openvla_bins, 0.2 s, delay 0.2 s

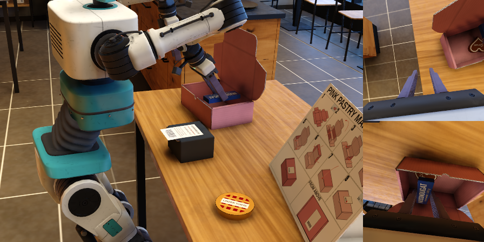R 138 -95 1659, 50 66 57, -42 -39 82, 43. L -21 -265 1864, 17 85 50, 26 45 -86, 40. Base. Camera 1511, 1 -90 -43

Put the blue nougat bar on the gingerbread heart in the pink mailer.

127 140 133 128 128 128 78 128 128 128 128 128 128 81 128 128 128
